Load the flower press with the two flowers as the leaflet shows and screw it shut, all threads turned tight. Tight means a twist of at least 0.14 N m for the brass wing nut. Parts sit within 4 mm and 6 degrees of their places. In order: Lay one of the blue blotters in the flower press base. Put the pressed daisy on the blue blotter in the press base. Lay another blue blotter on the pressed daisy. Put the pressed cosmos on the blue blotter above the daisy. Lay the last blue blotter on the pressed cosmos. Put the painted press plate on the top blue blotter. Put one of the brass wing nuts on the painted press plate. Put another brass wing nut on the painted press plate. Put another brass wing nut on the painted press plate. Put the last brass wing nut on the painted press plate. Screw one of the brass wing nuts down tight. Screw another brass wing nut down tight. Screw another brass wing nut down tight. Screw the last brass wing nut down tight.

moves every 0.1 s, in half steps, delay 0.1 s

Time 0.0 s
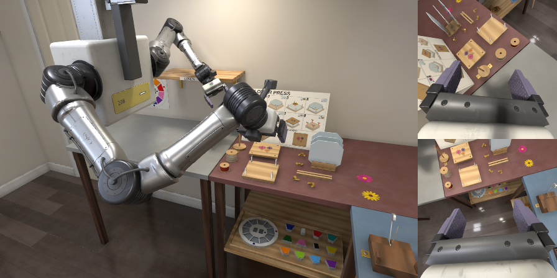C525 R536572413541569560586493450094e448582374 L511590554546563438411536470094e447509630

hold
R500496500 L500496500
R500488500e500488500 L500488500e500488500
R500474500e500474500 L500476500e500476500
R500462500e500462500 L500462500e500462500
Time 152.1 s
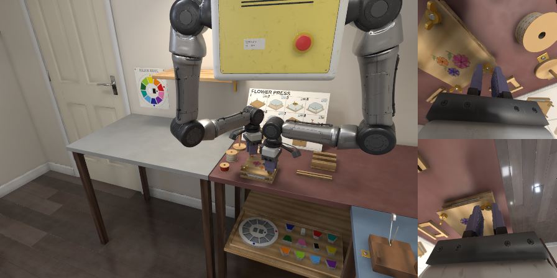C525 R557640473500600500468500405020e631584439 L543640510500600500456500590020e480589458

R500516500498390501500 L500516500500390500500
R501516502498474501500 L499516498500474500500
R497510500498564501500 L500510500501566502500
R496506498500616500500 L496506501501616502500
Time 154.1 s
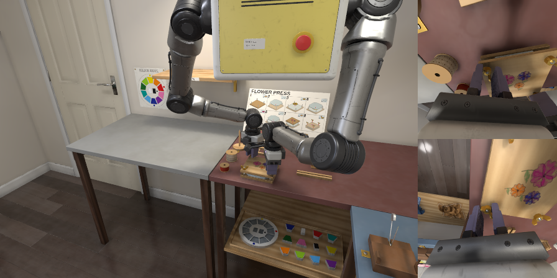C525 R557643473499600500509501600020e577579396 L543643510500600500564500423020e466569507

R498500501502500499500 L500498500499500498500
hold
hold
R500492503500450500500 L502492499500450500500
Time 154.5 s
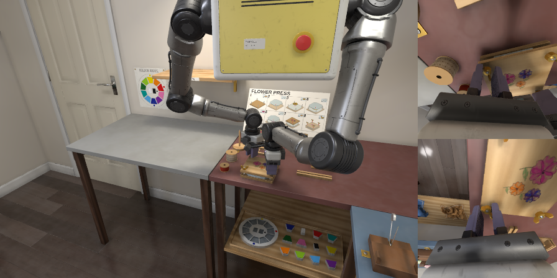C525 R557643473500600500510500599020e577579395 L543643510500600499563499423020e466569507

R500484503500400500500e591528522 L502486499501400502500e489530451
R503484500500374500500e615532535 L502486499500374500500e490538437
R502488499500372500500e610528544 L501488502500374500500e494536436
R500492500498372501500e603520554 L498492501500374500500
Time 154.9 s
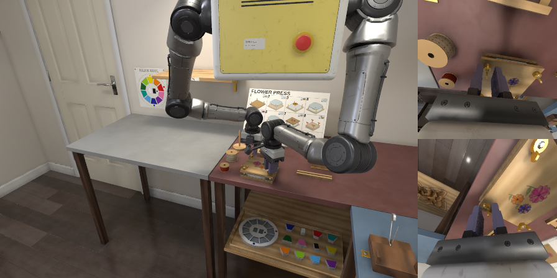C525 R557640473500600500446500584020e597585402 L543640510500600499598499479020e464576496

R500496500498374501500e598514561 L500498500501374502500
R502500499500374500500 L502502499500374503500
R500502500500374500500 L500502500498374501500
R500500500500374500500 L500500500500374500500
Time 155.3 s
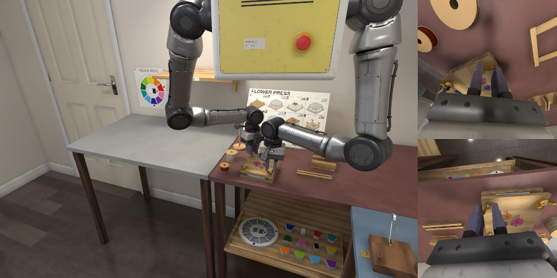C525 R557640473500600500401500510020e615587416 L543640510500600499578501563020e467582482

R500500500498374501500 L500500500501374502500
R500500500498374501500e565490584 L502500499501374502500
R501500502500374500500 L500500500501372502500
R500500503500374500500 L500500500500374500500e550518414
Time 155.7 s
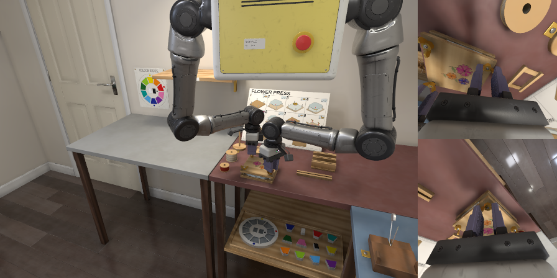C525 R557640473500600500430500429020e628585433 L543640510500600500499500600020e474587467

R499502498498374501500 L500502500500374500500
R500510500498374501500 L502510499501374502500
R500516500500390500500 L500516500501390502500
R500516500500474500500 L500516500500474500500
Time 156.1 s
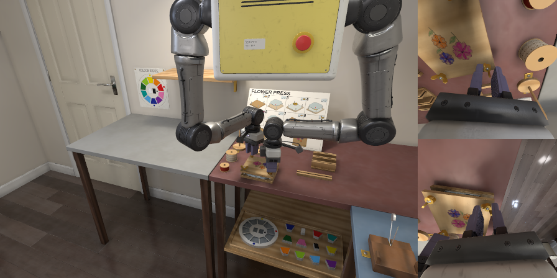C525 R557641473500600500512500401020e634581449 L543641510500600499421500562020e487589451

R497510500500566500500 L500510500500566500500
R496504498498616501500 L497504503501618502500
R498500501500626500500 L498502501500626500500
R501500502500628500500 L502500499499626498500
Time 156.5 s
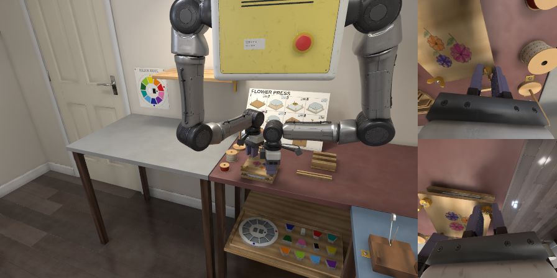C525 R557643473500600499469499405020e629585437 L543643510499600500455500589021e478588462

R501500502502628499500e454514423 L502500499499628498500
R501500502502628499500 L502500499499628498500
R501500502500626500500 L500500500499628498500
R500500500500626500500 L500500500500626500500
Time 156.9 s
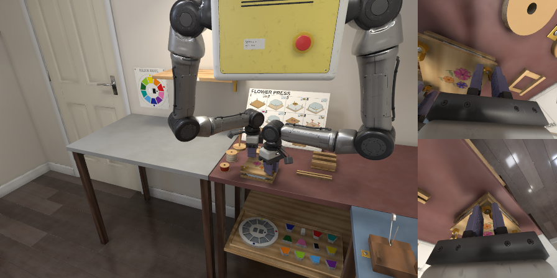C525 R557643473500600500406500466020e618587420 L543643510500600500542500591020e469584479

R500500500500626500500 L500500500500626500500
R500500500500626500500 L500500500499626498500
R500500500500626500500e413490440 L500500500499626498500e490470565
R500500500499626498500 L500500500500626500500
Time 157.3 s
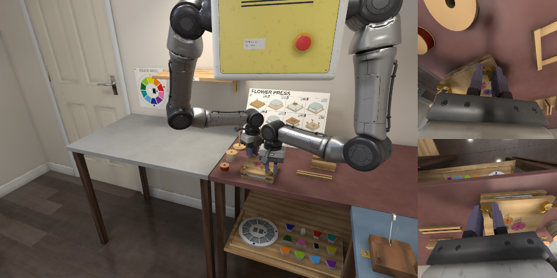C525 R557643473499600500414499552020e602586405 L543643510500600499597500524021e465578493

R500500500499626498500 L500500500500626500500
R497500500500626500500e394472460 L501498502499626498500
R497498500502610499500 L501498502499610498500
R498492501502526499500 L501492502502528499500
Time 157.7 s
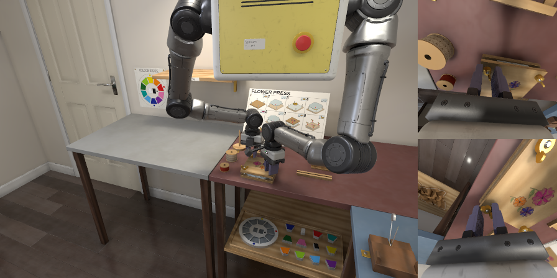C525 R557643473499600499487500599020e581581397 L543643510500600499580500440021e466571506

R498486501500434500500e557516514 L500486500500436500500
R504484502500384500500e606530533 L502484499500384500500
R503486500500372500500e610526544 L503486500500374500500
R498492501501372502500e605520554 L500492500501372502500
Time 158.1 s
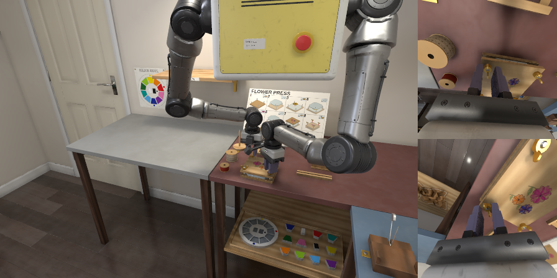C525 R557640473500600500447500585020e597585402 L543640510500600500598500478020e464575498

R497498500501372502500e599514562 L500498500500372500500
R500500500500372500500 L500502500500374500500
R500500500500374500500 L500502500500374500500e517534422
R500500500498374501500 L500500500501374502500
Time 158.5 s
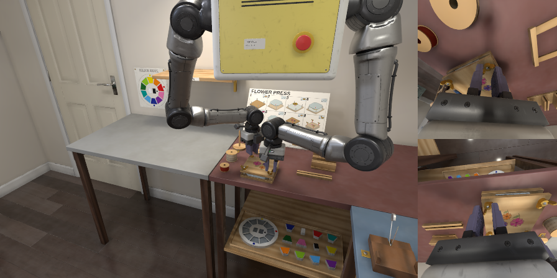C525 R557640473500600501401500510020e615587416 L543640510500600500578500563020e467582483

R502502499498374501500 L502500499500374503500
R500500500500374500500 L500500500500374500500
R500500503500374500500 L498500501500374500500
R500500500500374500500 L499500498501374502500
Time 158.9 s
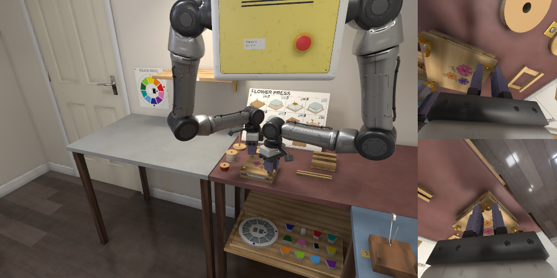C525 R557640473500600501430500429020e627585432 L543640510501600500499500600020e473587467

R500502500500374500500 L503502500500374503500
R500508500500374500500e535476589 L503510500500374500500
R500516500498382501500 L500516500500382500500
R501514502498424501500 L497512500501422502500
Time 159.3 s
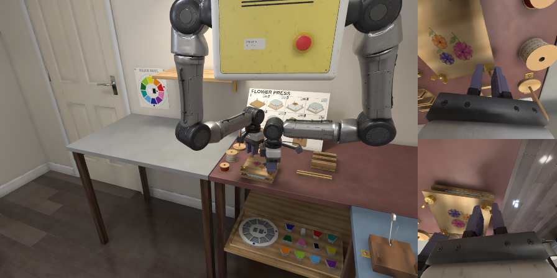C525 R557641473500600501512501401020e634581450 L543641510500600499422501562020e486589452

R500506500500470500500
R499500498500494500500
hold
hold
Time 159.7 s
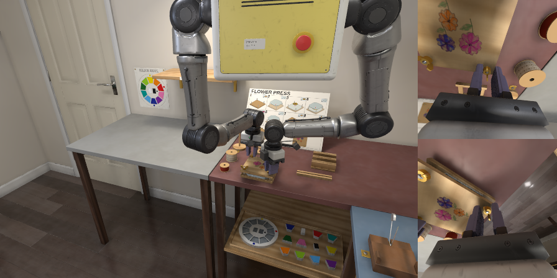C525 R557642473500600500535500406020e635580452 L543642510500600500409500542020e488589450

R498502501500552500500 L503504500500550500500
R498506501500600500500 L500506500500600500500
R497506497500626500500 L496504501500626500500
R499502498500628500500 L499502498499628498500
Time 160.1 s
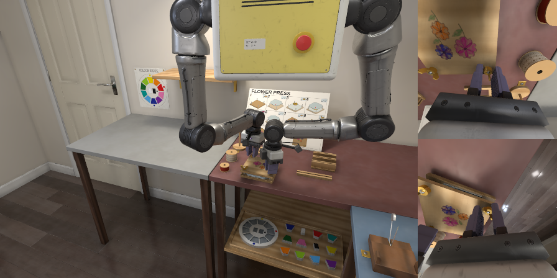C525 R557643473500600500491500400020e631583441 L543643510499600500436500577020e480589459

R500500500500628500500 L502502499499626498500
R500500503500626500500 L502500499499626498500e461484574
R501500502500626500500 L500500500500626500500
R502500499500626500500e441506427 L502500499500628500500
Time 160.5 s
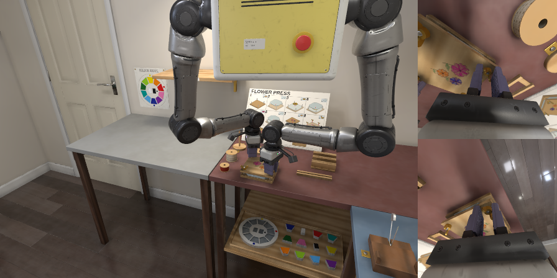C525 R557643473499600500416499445020e621587424 L543643510500600500520500598020e470585475

R500500500499626498500 L500500500500626500500
R501500502499626498500 L500500500499626498500
R500500500500626500500 L500500500499626498500
R499500498502626499500 L499500498500626500500
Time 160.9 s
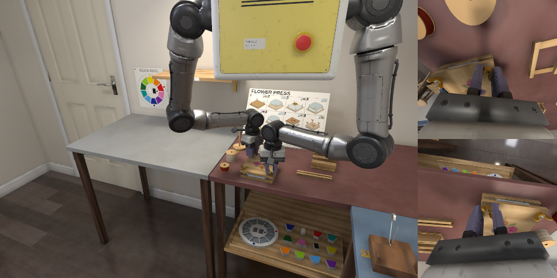C525 R557643473499600499405500531020e606586409 L543643510500600500589500545021e466579490

R500500500502626499500e406484444 L500500500500626500500
R499500498500626500500 L500500500500626500500
R500500500500626500500 L501498502500626500500e506466559
R497498500500610500500 L500498500500612500500
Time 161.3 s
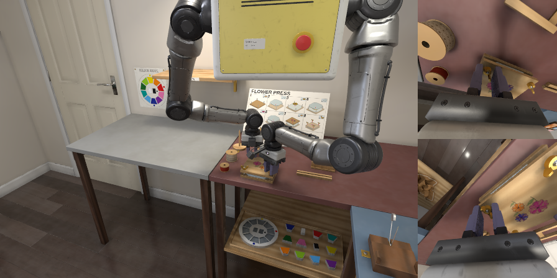C525 R557643473499600500466500594020e586582398 L543643510500600500591500459021e465572503

R498492501500526500500e479494494 L501492502500528500500
R498484501500434500500e561518516 L501486502500436500500
R504484502502382499500e607530534 L503484500500384500500
R500486500500372500500e608526544 L502486499500372500500
